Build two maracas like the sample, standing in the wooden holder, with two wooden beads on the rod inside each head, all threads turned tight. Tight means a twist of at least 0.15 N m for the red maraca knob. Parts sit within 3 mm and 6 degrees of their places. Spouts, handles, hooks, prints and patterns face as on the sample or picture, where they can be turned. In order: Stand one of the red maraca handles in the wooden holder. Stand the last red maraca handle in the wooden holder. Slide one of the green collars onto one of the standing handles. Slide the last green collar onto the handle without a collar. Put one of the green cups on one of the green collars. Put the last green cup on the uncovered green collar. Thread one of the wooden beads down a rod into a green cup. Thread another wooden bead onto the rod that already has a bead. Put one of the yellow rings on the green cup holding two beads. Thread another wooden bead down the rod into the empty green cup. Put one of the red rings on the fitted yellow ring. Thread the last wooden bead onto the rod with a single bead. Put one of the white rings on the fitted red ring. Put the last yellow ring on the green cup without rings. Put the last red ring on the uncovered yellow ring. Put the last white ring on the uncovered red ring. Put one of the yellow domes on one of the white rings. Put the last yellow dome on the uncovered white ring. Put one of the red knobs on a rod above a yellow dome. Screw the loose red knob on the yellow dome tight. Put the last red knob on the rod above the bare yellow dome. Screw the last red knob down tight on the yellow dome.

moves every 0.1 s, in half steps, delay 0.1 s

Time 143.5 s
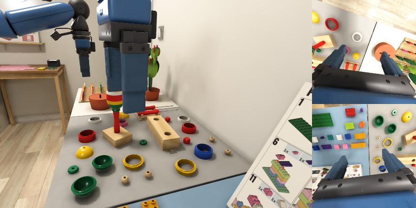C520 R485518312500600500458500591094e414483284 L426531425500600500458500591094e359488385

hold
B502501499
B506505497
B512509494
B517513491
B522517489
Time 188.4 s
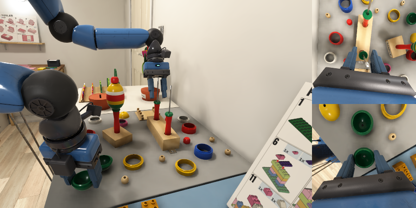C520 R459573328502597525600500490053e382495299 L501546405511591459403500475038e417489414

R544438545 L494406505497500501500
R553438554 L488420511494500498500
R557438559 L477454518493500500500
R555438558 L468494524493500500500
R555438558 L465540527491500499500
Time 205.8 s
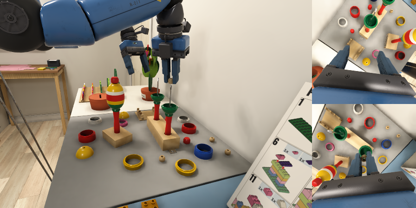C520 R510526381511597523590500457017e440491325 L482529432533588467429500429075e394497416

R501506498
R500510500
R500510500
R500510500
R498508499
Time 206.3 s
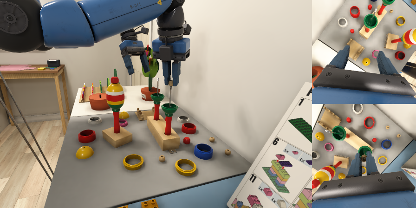C520 R511528381511597523590500457017e440491324 L482529432533588467429500429075e394497416

R498504499
hold
hold
R500518500
R500538500
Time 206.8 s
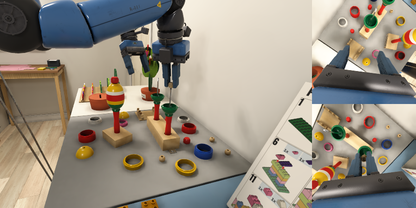C520 R511529381511597523590500457017e439491324 L482529432533588467429500429075e394497416

R500552500
R500556500
R498546499
R498530499500500500513
R500514500
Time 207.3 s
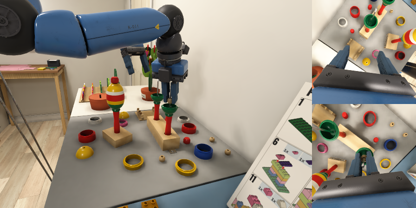C520 R511543380511597523590500457017e438492323 L482529432533588467429500429075e394497416

hold
R500500500
hold
hold
hold
R500482500
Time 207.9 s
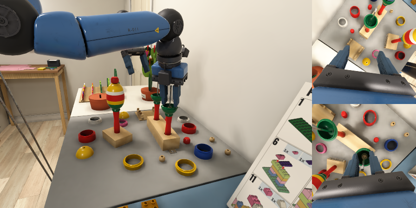C520 R511544381511597523590500457030e438492323 L482529432533588467429500429075e394497416

R498468499
R494474488501502498500
R484490474501506498505
R471508453500510500500
R465526439500514500500
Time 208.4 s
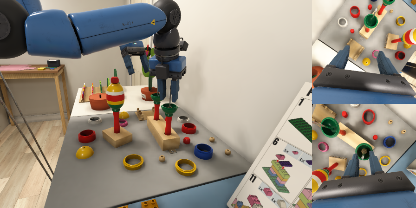C520 R509539378512596523590500455030e435493321 L482529432533588467429500429075e394497416

R473548440500518500500
R487566449500520500500
R499582460500522500500
R510590468500524500500
R510588468499524502500
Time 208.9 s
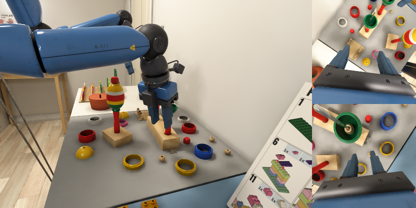C520 R504557362516596521579500439035e424497313 L482529432533588467429500429075e394497416

R506578467500520500500
R502562477500514500500
R500544490
R499520497
R500504500
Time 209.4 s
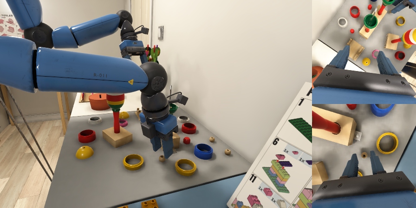C520 R505574357518597518570501429035e425497312 L482529432533588467429500429075e394497416

hold
hold
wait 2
R501512503
R502524504
R501526503
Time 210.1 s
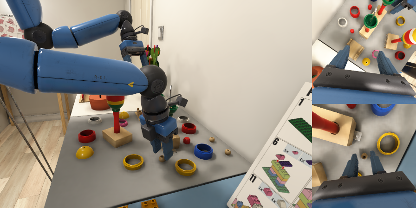C520 R505576357518597518570500429035e426497312 L482529432533588467429500429075e394497416

R500524500
R500514500
hold
hold
R498500499500500500465
hold
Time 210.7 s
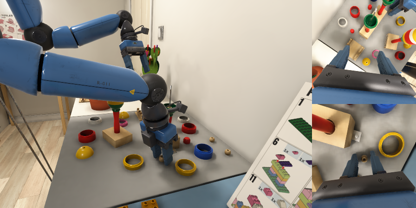C520 R506580357518597518570500429035e427497313 L482529432533588467429500429075e394497416

hold
hold
R500498500
hold
hold
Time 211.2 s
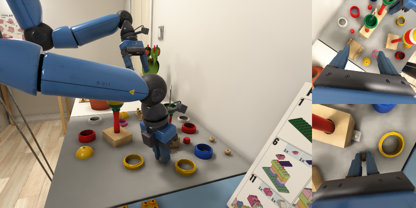C520 R506580357518597518570500429017e427497313 L482529432533588467429500429075e394497416

hold
R500480500
R501458503
R500432507500498500500
R502414511500496500500
R505404518500492500500
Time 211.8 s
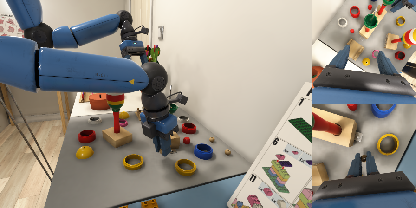C520 R506571358518597519571500429017e425497312 L482529432533588467429500429075e394497416

R506402523500490500500
R505402528500490500500
R507404529499490502500
R507404532499490502500
R507406536500490500500
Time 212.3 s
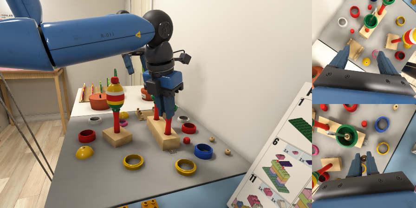C520 R507544364517597520576500436017e428497314 L482529432533588467429500429075e394497416

R508416542500490500500
R510430548500492500500
R511454551
R510478548500498500500
R508502530
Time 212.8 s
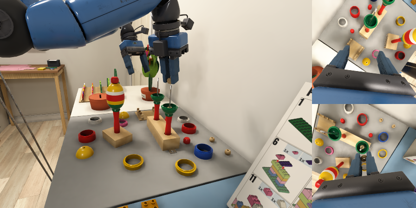C520 R509524375516597521581500441017e437492323 L482529432533588467429500429075e394497416

R504518512502498501500
hold
R499504497
hold
hold
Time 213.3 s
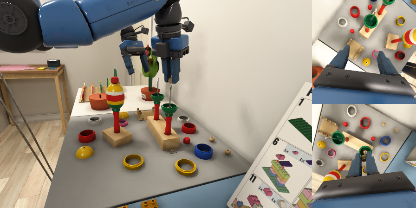C520 R511526381515597521582500442017e439491325 L482529432533588467429500429075e394497416

hold
R499504502
R501508503
R500510500
R500508500
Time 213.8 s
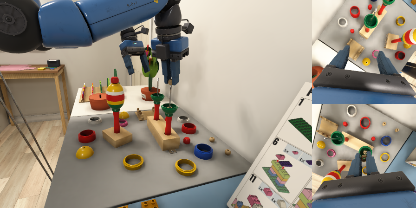C520 R511527381514597521582500442017e439491325 L482529432533588467429500429075e394497416

R500508500
R500508500
hold
hold
hold
R498520499
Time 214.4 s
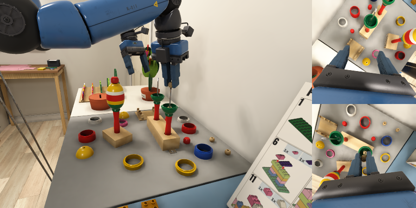C520 R511529381515597521582500442017e438492324 L482529432533588467429500429075e394497416

R498540499
R500552500
R502556501
R500546500
R498528499501500498513
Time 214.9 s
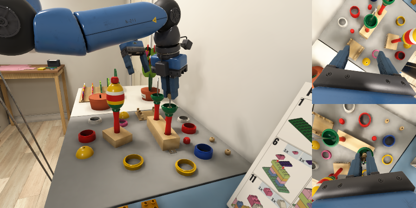C520 R511540381514597521582501442017e437492323 L482529432533588467429500429075e394497416

R498512499
R500504500
hold
hold
hold
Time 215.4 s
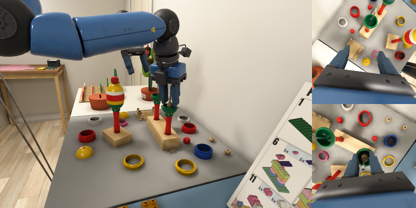C520 R511544381515596522582500442030e436493323 L482529432533588467429500429075e394497416

hold
hold
R498482499
R498466496
R490464483
R480472469499500502540
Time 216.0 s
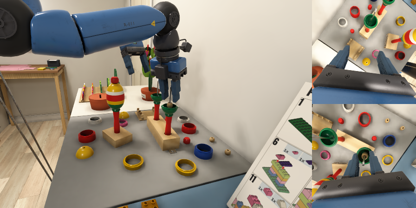C520 R511539380515596522582500442030e436493323 L482529432533588467429500429075e394497416

R469482450499500502540
R462490432500500500540
R469504430500500500540
R481518436500500500540
R502536445498500499532
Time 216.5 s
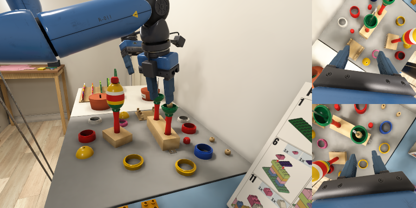C520 R502537364515597522582500442050e427497314 L482529432533588467429500429075e394497416

R519552455
R537566465
R548574470
R553576473
R555576477
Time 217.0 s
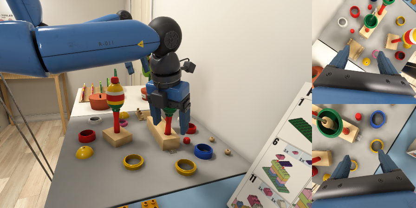C520 R511554353515597521582500443074e426497311 L482529432533588467429500429075e394497416

R551574482
R543572484
R527560489
R512544496
R503522499
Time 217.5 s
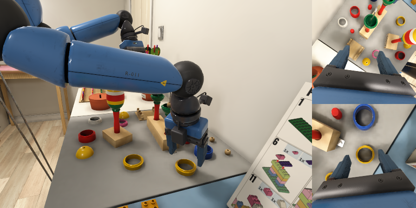C520 R521573349515597521582500442074e439493313 L482529432533588467429500429075e394497416

hold
hold
hold
R501512503
R502524501
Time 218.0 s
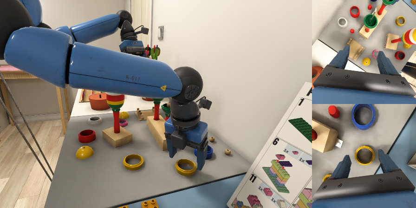C520 R521574349515597521582500442074e440493314 L482529432533588467429500429075e394497416

R502526501
R500522500
R500512500
hold
R500500500
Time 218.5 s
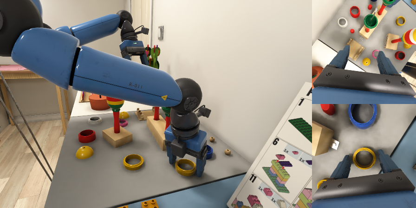C520 R522580349515597521582500442074e443492315 L482529432533588467429500429075e394497416

R498500499500500500476
hold
R500500500
hold
hold
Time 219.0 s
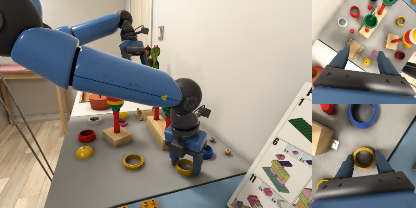C520 R522580349515597521582500442057e443492315 L482529432533588467429500429075e394497416

hold
hold
R500500500500500500490
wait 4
R500480500
R499456502
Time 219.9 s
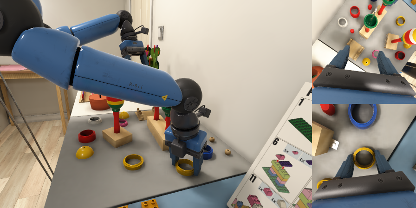C520 R522580349515597521582500442057e443492315 L482529432533588467429500429075e394497416

R497430505
R496412509
R493402517
R490400525
R491402530
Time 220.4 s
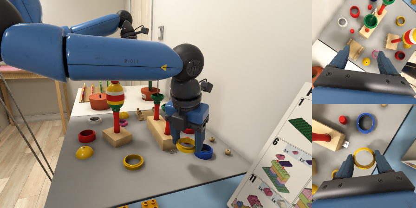C520 R521563351516597521582499442057e437494314 L482529432533588467429500429075e394497416

R488404535
R486406541
R485410546
R482418551
R477430557
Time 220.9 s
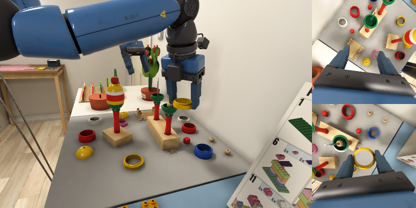C520 R517534362516597521582499442057e437494317 L482529432533588467429500429075e394497416

R477452564
R476476566
R481500555
R487520540
R492540519
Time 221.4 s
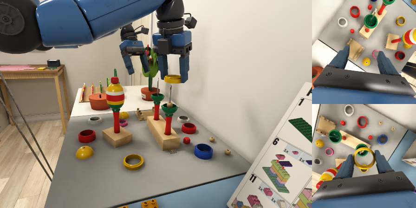C520 R512524378515597520582499442057e439491324 L482529432533588467429500429075e394497416

R497552505
R499548497
R501534498
R500516500
hold
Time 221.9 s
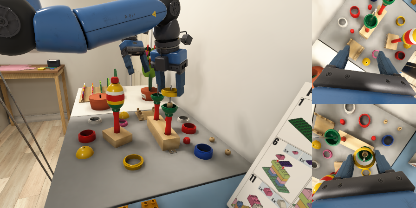C520 R511535380515597521582500442057e437492324 L482529432533588467429500429075e394497416

R500500500
hold
hold
R499510497
R499524497
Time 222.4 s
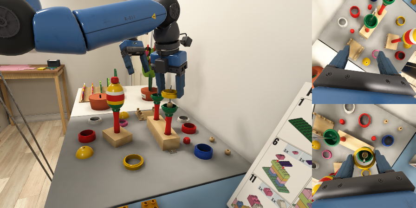C520 R511536381515597521582500442057e437492324 L482529432533588467429500429075e394497416

R499530497
R500526500
R500520500
R500514500
R498510499
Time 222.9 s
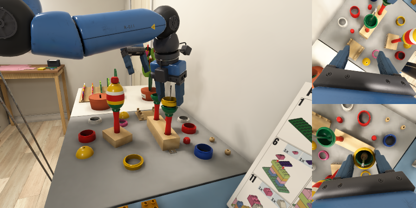C520 R511543380515597521582500442057e436493323 L482529432533588467429500429075e394497416

R498506499
R500506500
R500506500
hold
hold
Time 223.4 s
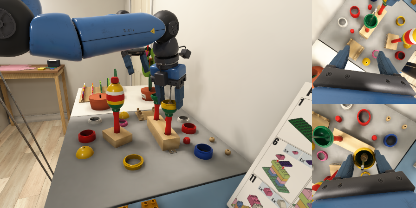C520 R511545380515597521582500442057e436493323 L482529432533588467429500429075e394497416

hold
R500500500500500500513
hold
hold
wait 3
R499490502
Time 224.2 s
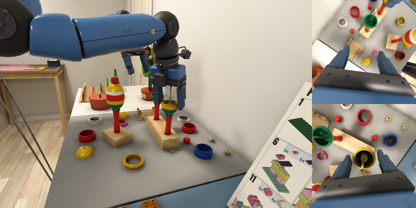C520 R511545380515597521582500442070e436493323 L482529432533588467429500429075e394497416

R499472502
R505462503
R513464509
R528474522504504498465
R549488541508508496500
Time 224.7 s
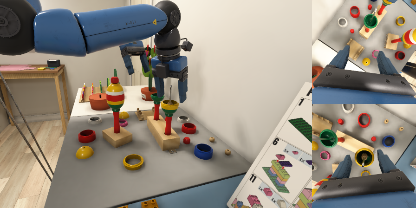C520 R512538381515597521582500442070e438492324 L482529432533588467429500429075e394497416

R563500546509508494500
R570504539510510492500
R576506524511512491500
R585506508512512489500
R588506493514512487500
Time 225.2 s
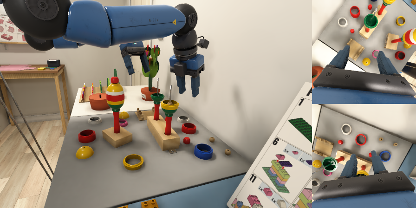C520 R529538391523594527576500435035e449485331 L482529432533588467429500429075e394497416

R589506481511512488500
R576506478508508491500
R557504481506504495500
R534502487
R513500495
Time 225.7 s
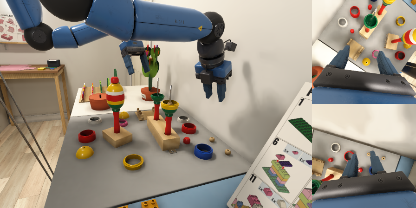C520 R549540388532589533571500429035e461477331 L482529432533588467429500429075e394497416

R501498498
R498498499
hold
R500504500 L500502500
R500512500e500514500 L500512500e500514500
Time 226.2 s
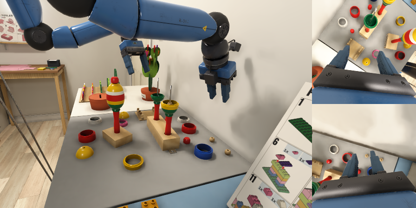C520 R552540386533588533571500429035e462476331 L482529432533588467429500429075e394497416

R500526500e498530499 L500526500e500528500
R500538500e500540500 L500538500e500538500
R500546500e502540501 L500546500e498542499
R500550500e502540501 L500550500e498542499
R500548500e500540500 L500546500e498542499
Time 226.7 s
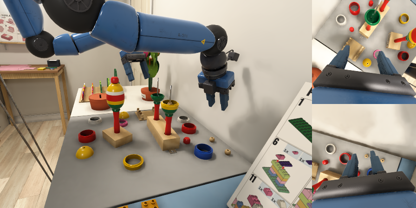C520 R552548386533588533570500429035e462484331 L482537432533588467429500429075e393504416

R500540500e500542500 L498540499e500542500
R500538500e497542501 L498538499e500542500
R498540499e500542500 L500540500e500542500
R498540499e498542499 L500540500e500540500
R500538500e500540500 L500540500e500540500
